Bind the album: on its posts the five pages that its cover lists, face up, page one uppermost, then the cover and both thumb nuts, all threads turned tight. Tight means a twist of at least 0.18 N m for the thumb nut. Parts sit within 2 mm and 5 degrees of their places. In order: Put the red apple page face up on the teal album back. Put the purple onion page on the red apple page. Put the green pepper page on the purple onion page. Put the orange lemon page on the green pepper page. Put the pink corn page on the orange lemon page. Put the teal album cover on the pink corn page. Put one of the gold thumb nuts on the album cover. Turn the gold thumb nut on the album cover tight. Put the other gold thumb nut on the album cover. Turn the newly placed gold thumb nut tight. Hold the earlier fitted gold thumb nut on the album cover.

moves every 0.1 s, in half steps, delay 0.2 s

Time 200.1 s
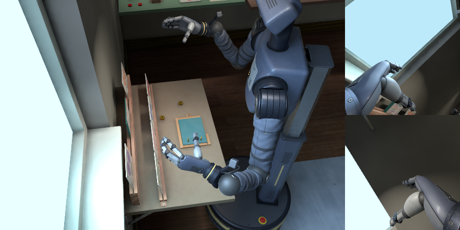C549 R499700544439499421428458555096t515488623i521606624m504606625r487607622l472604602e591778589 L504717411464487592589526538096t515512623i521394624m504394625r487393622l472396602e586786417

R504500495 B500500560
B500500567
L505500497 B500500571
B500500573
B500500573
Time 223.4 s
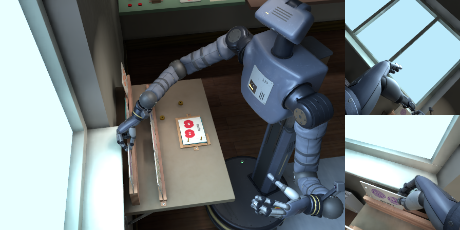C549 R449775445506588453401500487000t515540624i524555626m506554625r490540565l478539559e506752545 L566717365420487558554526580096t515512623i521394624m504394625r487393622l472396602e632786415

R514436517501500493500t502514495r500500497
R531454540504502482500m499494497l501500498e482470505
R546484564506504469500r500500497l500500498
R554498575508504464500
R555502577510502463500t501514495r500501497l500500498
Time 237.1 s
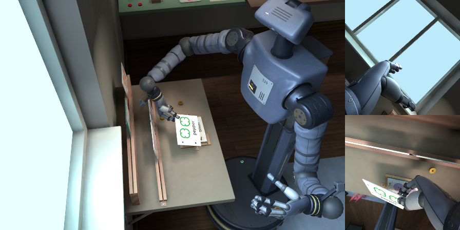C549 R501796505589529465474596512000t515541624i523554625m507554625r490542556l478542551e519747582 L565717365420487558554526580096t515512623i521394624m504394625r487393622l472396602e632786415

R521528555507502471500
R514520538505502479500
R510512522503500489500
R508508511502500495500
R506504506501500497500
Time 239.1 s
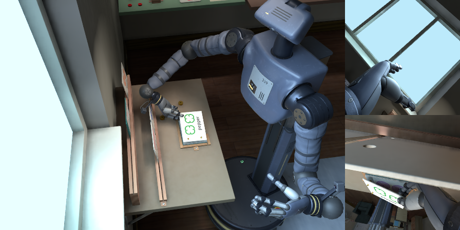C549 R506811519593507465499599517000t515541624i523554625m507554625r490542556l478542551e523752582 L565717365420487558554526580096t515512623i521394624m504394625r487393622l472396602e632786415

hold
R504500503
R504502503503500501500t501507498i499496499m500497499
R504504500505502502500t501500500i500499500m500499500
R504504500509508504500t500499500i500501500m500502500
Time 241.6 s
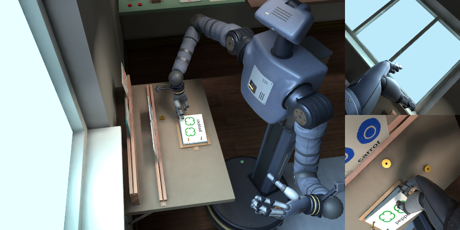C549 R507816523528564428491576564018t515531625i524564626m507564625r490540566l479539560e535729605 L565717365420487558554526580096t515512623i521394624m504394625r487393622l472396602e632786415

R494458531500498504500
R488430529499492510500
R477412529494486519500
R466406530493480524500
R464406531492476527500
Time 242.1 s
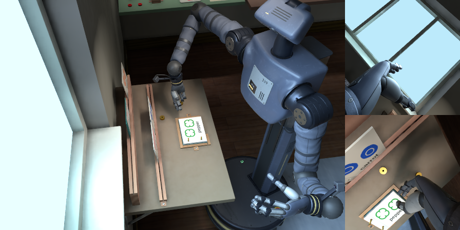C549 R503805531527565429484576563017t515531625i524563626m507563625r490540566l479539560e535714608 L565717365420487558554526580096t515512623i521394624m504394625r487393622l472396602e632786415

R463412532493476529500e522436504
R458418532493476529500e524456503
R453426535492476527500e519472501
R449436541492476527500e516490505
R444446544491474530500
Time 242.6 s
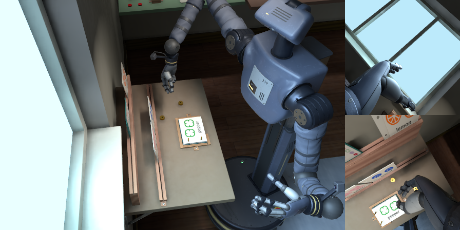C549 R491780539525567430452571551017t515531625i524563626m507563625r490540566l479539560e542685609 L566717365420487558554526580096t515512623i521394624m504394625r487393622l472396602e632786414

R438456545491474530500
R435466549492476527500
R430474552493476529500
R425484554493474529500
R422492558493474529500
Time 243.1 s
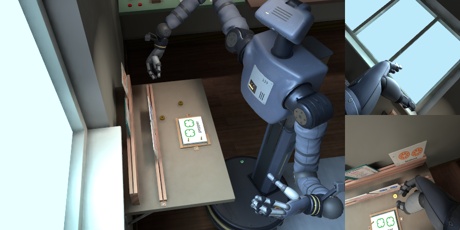C549 R473767551522568430425558532017t515531625i524563626m507563625r490540566l479539560e550681611 L566717365420487558554526580096t515512623i521394624m504394625r487393622l472396602e632786415

R419498560493476529500
R419500560493476529500
R419502560493476529500
R417502561494476531500
R424502557495478528500
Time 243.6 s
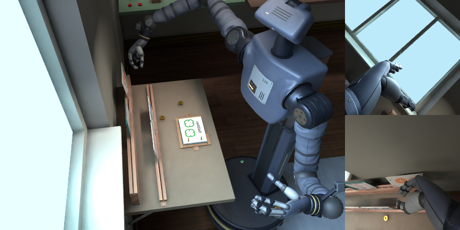C549 R450765567520568430407536509017t515531625i524563626m507563625r490540566l479539560e544696612 L565717365420487558554526580096t515512623i521394624m504394625r487393622l472396602e632786415

R438502549496482522500
R451502540497484520500
R465504528497488515500
R482504517496494509500
R497502506498498505500
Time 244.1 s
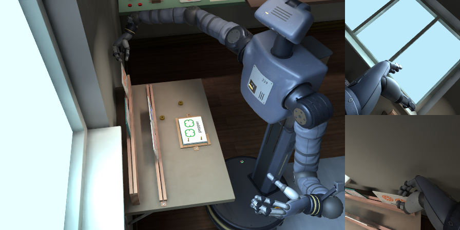C549 R430764580518569430402515489017t515531625i524563626m507563625r490540566l479539560e527716603 L565717365420487558554526580096t515512623i521394624m504394625r487393622l472396602e633786415

R505500502
hold
hold
R512512496
R512526493
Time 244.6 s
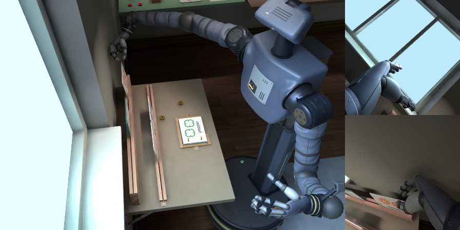C549 R427764582518569429402512487017t515531625i524563626m507563625r490540566l479539560e521720597 L566717365420487558554526580096t515512623i521394624m504394625r487393622l472396602e633786415

R513542491
R516552487t500505500i500495500m500496500
R514544488t500506500i500494500m500495500
R511530492i500493500m500495500
R511516494t500505500i500493500m500495500
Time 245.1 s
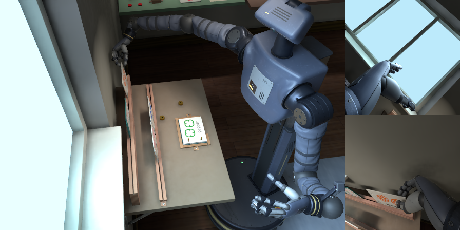C549 R428774580518569429402512487013t515533625i524560626m507561625r490540566l479539560e521723597 L565717365420487558554526580096t515512623i521394624m504394625r487393622l472396602e632786415

Rt500505500i500493499m500495500
Rt499505500i500495499m500495500
Rt499501499i500498499m500495500
Rt500507498i499495499m499498499
Rt501513495i498493497m499497497r500500497l500500498
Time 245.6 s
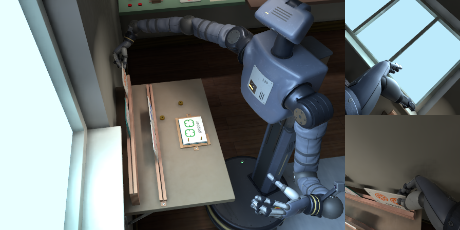C549 R428776579517569429402512487000t515538625i524553626m507554626r490540566l479539560e521725597 L565717365420487558554526580096t515512623i521394624m504394625r487393622l472396602e632786415

Rt502517494i497491497m499496497
R509498500m500495497r500500497l501500497
R508488498r500500497l501501497
R507474496502500499500i498490496r500500497
R511452494r500500497l500500498
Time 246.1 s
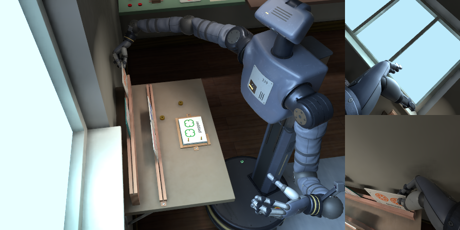C549 R428776579517569429402512487000t515539624i524552626m506553625r490540563l479539557e521725597 L565717365420487558554526580096t515512623i521394624m504394625r487393622l472396602e632786415

R519440490502502495500r500500497l500500498
R544456472504504482500
R571484450507504471500r500501498l500501498
R586500440507502467500
R587502439506502465500
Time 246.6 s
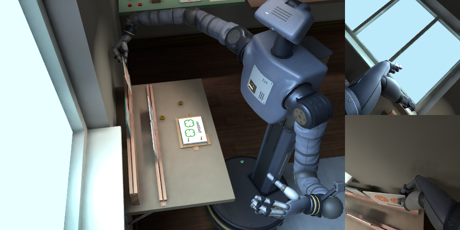C549 R434764574524569431403522489000t515539624i524551626m507553625r490540558l479540553e527717603 L565717365420487558554526580096t515512623i521394624m504394625r487393622l472396602e632786415

R587502439508502464500r499501499l500501498
R587502439508502464500
R587502439508502464500
R587502439508502464500r500501499
R584506441508504464500
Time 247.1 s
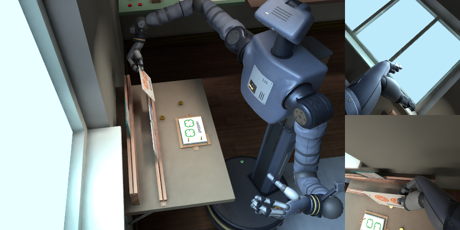C549 R457765557544562435416554495000t515539624i524551626m507553625r490541557l478541551e537705610 L565717365420487558554526580096t515512623i521394624m504394625r487393622l472396602e632786415

R581512444508504464500
R578522446507502462500
R574530448507502462500
R571540450508502464500
R567550455508502464500
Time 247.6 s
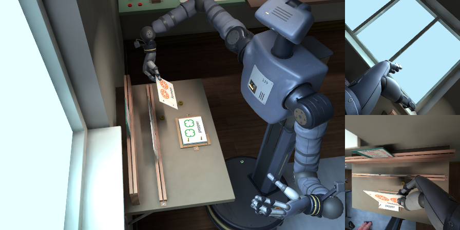C549 R480767540562548438440580503000t515539624i524551626m507553625r490542556l478541551e538703610 L566717365420487558554526580096t515512623i521394624m504394625r487393622l472396602e632786415

R562558459507502462500
R559568461508502464500
R553578464508504464500e450576459
R549586469508504464500
R541584471507502467500
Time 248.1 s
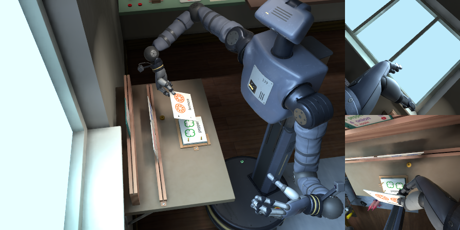C549 R497782528574529439472595511000t515539625i524551626m507554625r490542556l478541551e532713606 L565717365420487558554526580096t515512623i521394624m504394625r487393622l472396602e632786415

R539580476506502469500
R529558482505502479500
R520536491503502489500t503516494r500501500
R510518497502502495500
R506508499
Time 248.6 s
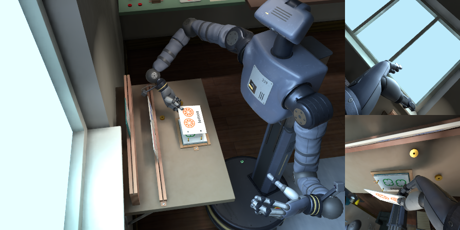C549 R506801521578511438499599516000t515539625i524551626m507554625r490542556l478541551e525729598 L565717365420487558554526580096t515512623i521394624m504394625r487393622l472396602e633786415

hold
R504502503
hold
hold
R503504501504500498500
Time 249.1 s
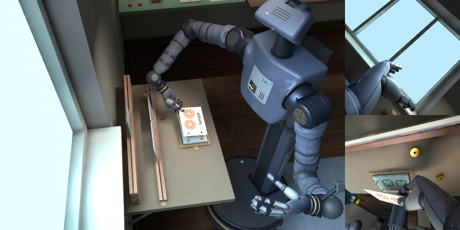C549 R507802521578510438500599517000t515539625i524551626m507554625r490543556l478541551e524731597 L565717365420487558554526580096t515512623i521394624m504394625r487393622l472396602e633786415

R504508500505502497500
R505514502509504495500
R508516502510506493500
R507514501508504493500
R505512502507502496500
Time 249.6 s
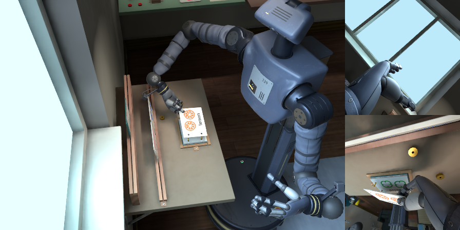C549 R508804521577511437504597522000t515539625i524551626m507554625r490543556l478541551e524732596 L565717365420487558554526580096t515512623i521394624m504394625r487393622l472396602e632786415

R503516501504502498500
R503520501
R504524500500500500500
R503524501
R504516503
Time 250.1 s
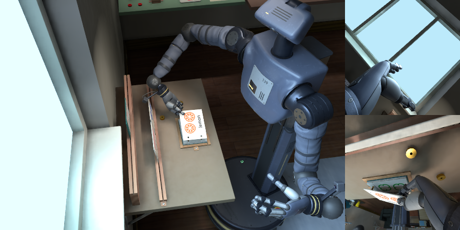C549 R508809520576511436508596526000t515539625i524551626m507554625r490543556l478541551e523735595 L565717365420487558554526580096t515512623i521394624m504394625r487393622l472396602e632786415

hold
hold
R503500501
Rt503512496i498493498m499496499
R502502499504502503500t501504499i499498499m500499500
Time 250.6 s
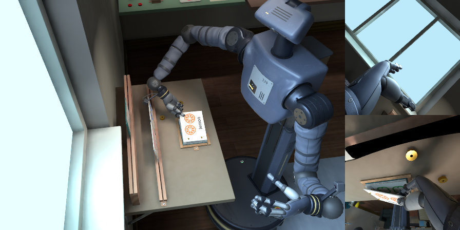C549 R508811520576511436508596526000t515539625i524551626m507554625r490543556l478541551e523736594 L565717365420487558554526580096t515512623i521394624m504394625r487393622l472396602e632786415

R504502498507504505500t500499500i500501500m500501500
R504502500510510510500t500498500i500503500m500502499
R507502501516516516500t500498500i500504500m500504500
R508502502519520519500t500497499i501506500m500505500
R508502502520522521500t500492499i501515500m500508500r500499502l500500503
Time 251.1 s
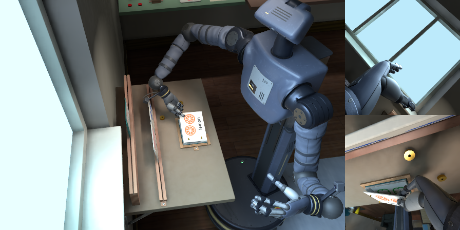C549 R508812520571520433503595532002t515536625i524551626m507555624r490543556l478541551e524734595 L565717365420487558554526580096t515512623i521394624m504394625r487393622l472396602e632786415

R507504501520522521500t500494499i500513499m500506500r500498506l500499503
R509504500519522522500t500497500i500508499r500499504l501498506
R510504501520522521500l500499503
R510504501520522521500i500499500r500498503
R507504501520522521500r500498504l500500502
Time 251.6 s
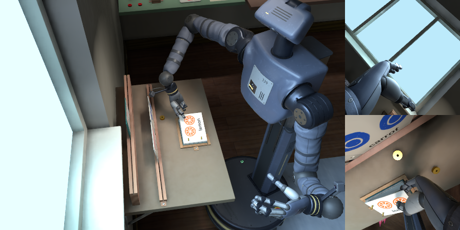C549 R509813519550546427494587550019t515530624i524564625m507564625r490541561l479540555e527726601 L565717365420487558554526580096t515512623i521394624m504394625r487393622l472396602e632786415

R507506501517520518500
R503506510512516514500r500500502
R499506519509510509500r500501501l500500502
R495506525r500501501
R493506529l501500501
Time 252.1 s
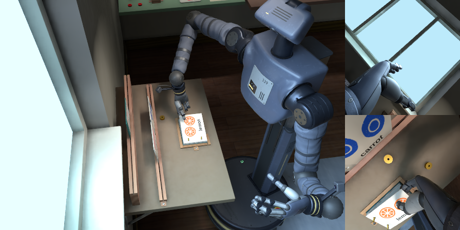C549 R509815521529563428491577564018t515530624i524563625m507564625r490540565l478540558e529723603 L565717365420487558554526580096t515512623i521394624m504394625r487393622l472396602e632786415

R493502533
R494494531t500501500
R492468523500496504500
R488446511499488512500
R484448495500482516500
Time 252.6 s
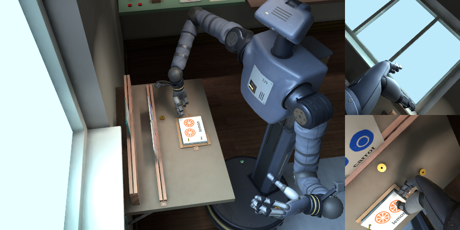C549 R506814528528564429490576565018t515531624i524563625m507564625r490540566l479540559e532719606 L565717365420487558554526580096t515512623i521394624m504394625r487393622l472396602e632786415

R478460480498476522500
R475466475499472523500
R473466476500472525500
R476468477500472525500
R477470474498472526500
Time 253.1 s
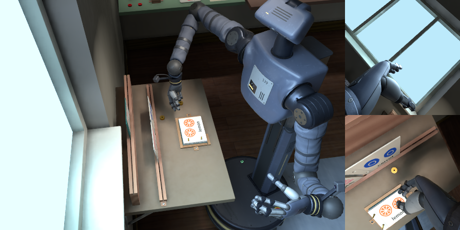C549 R500801525530569434464572559017t515531624i524563625m507564625r490540566l479540559e533713607 L565717365420487558554526580096t515512623i521394624m504394625r487393622l472396602e632786415

R474472473497474524500
R472476474499474523500
R472478474500472525500
R473480471498472526500
R470484471497474524500
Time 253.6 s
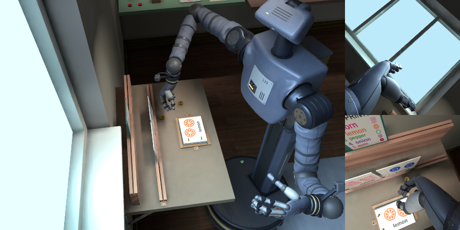C549 R492793517530576442434560545017t515531624i524563625m507564625r490540566l479540559e531715606 L565717365420487558554526580096t515512623i521394624m504394625r487393622l472396602e632786415

R470486471499474523500
R469488469500472525500e467530472
R469492469498472526500e468530470
R468494467497474524500e468530470
R469496469499474523500
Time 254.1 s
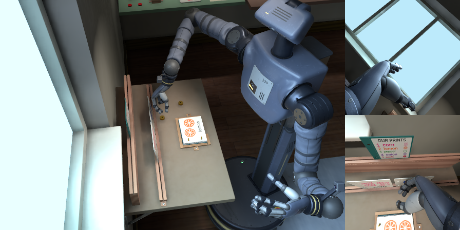C549 R483789509526582449412542523017t515531624i524563625m507564625r490540566l479540559e527719603 L565717365420487558554526580096t515512623i521394624m504394625r487393622l472396602e633786415

R468494467498472526500
R467496468498474526500
R470496471499476523500
R475496475499478519500
R483498482499484514500
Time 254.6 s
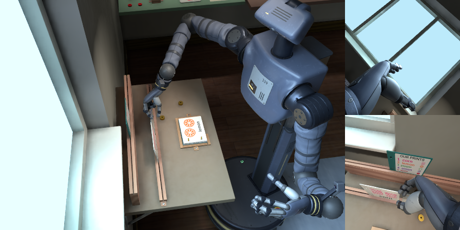C549 R473787500519586454402521499017t515531624i524563625m507564625r490540566l479540559e523723599 L565717365420487558554526580096t515512623i521394624m504394625r487393622l472396602e632786415

R493500490499492510500
R499502498
R503502501
R503502501500500500500
hold
hold
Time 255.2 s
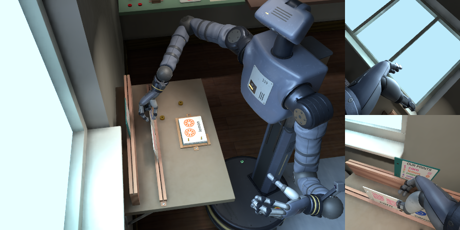C549 R469786496516588455401512488017t515531624i524563625m507564625r490540566l479540559e521725596 L565717365420487558554526580096t515512623i521394624m504394625r487393622l472396602e632786415

R504512500
R505524497
R505542493498498501500
R506552490t500504500i500496500m500497500
R507546492t500505500i500495500m500496500
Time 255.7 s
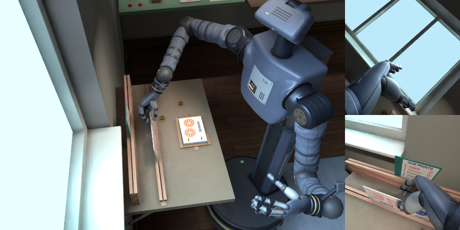C549 R469789495516588455401512488017t515531624i524563625m507564625r490540566l479540559e520727595 L566717365420487558554526580096t515512623i521394624m504394625r487393622l472396602e632786415

R506530494i500495500m500496500
R504516498t500504500i500495500m500496500
Rt500504500i500495500m500496500
Rt500504500i500495500m500496500
Rt500504500i500494500m500495500
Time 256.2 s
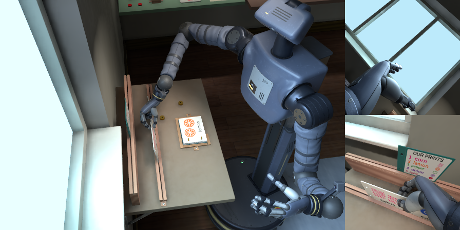C549 R470798493516588454402511487007t515536624i524558626m507559625r490540566l479540559e520732593 L565717365420487558554526580096t515512623i521394624m504394625r487393622l472396602e632786415

Rt499500500i500499500
Rm499495500
Rt500507498i499496498m499499499
R503500501t501514496i498493498m499498498r500500497l500500498
R503490501t502518494i498491497m500496497
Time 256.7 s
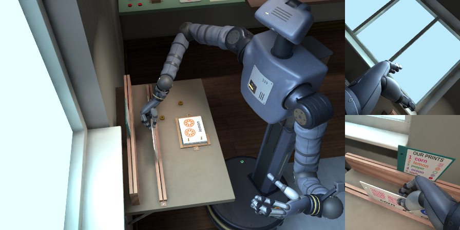C549 R470798493516588454402511487001t515537625i524554626m507553625r490540566l479540559e520732593 L565717365420487558554526580096t515512623i521394624m504394625r487393622l472396602e632786415

R503474501t502516494r500500497l500500497
R505454502502500495500i497490496m500494497r500500497
R510444501505502488500r500500497l501501498
R522460504506502478500r500500497l501501498
R535482506506502469500
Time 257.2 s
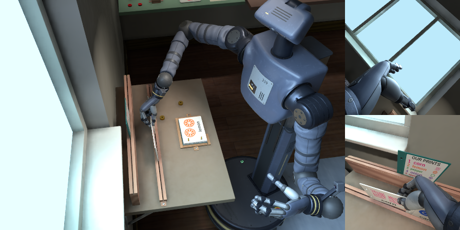C549 R470793493518588455402513487000t515540624i525553626m507554625r490540562l479540556e519729593 L565717365420487558554526580096t515512623i521394624m504394625r487393622l472396602e632786415

R540494510508504464500r500501497l500500498
R540498515510504463500
R537502521508502464500l500500498
R533506528508502464500r499501498l500501498
R531508531508504464500e482502480
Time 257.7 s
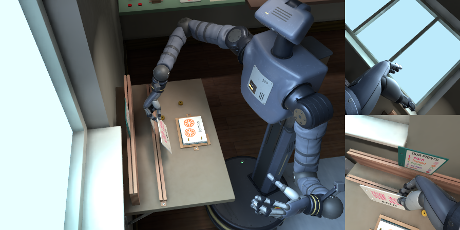C549 R479786495540582460409541492000t515540624i524553626m507554625r490541558l479541553e517726593 L565717365420487558554526580096t515512623i521394624m504394625r487393622l472396602e632786415

R531510531508504464500
R531512531510504463500r500502499
R531516531510504463500
R530518529508504464500
R530520529508502464500
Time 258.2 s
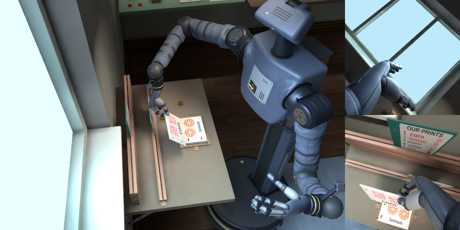C549 R488788503565566464429570499000t515540624i524553626m507554625r490542556l478542551e517724593 L565717365420487558554526580096t515512623i521394624m504394625r487393622l472396602e632786415

R529524528508502464500
R529526528510504463500
R529528528510504463500
R528530526509502466500
R528534526509502466500
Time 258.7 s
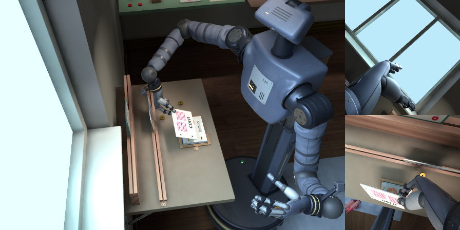C549 R496792511584542466457590508000t515540624i524553626m507554625r490543556l478542551e516728591 L565717365420487558554526580096t515512623i521394624m504394625r487393622l472396602e633786415

R528534526508504464500
R525532525507504467500
R523528522507502471500
R518522516506500481500
R512512509503500489500
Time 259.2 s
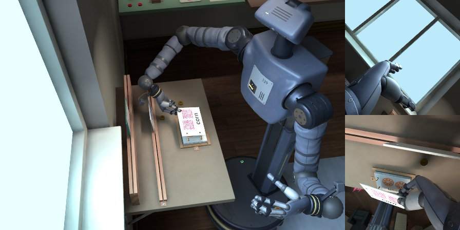C549 R503800518592515465490598516000t515540624i524553626m507554625r490543556l478542551e515734587 L565717365420487558554526580096t515512623i521394624m504394625r487393622l472396602e633786415

R507506505502500495500
hold
R504502503
hold
hold
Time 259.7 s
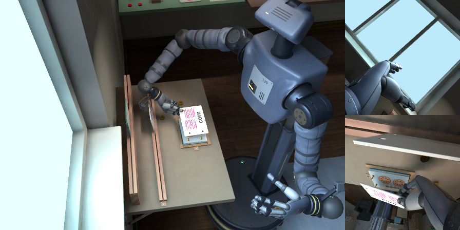C549 R506802520593506465501598519000t515540624i524553626m507554625r490543556l478542551e515737585 L565717365420487558554526580096t515512623i521394624m504394625r487393622l472396602e633786415

R503500501500502500500
hold
hold
R504510500503502501500
R505518502505504502500
R505522502505506502500
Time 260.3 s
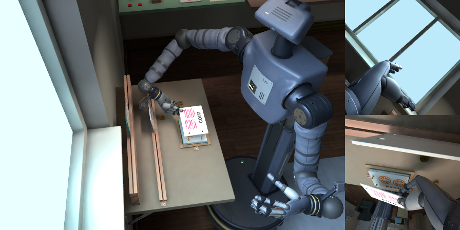C549 R506802520593506464501598519000t515540624i524553626m507554625r490543556l478542551e515737585 L565717365420487558554526580096t515512623i521394624m504394625r487393622l472396602e632786415

R504522500505506504500
R504522500
R504522503
R503524501
R503524501
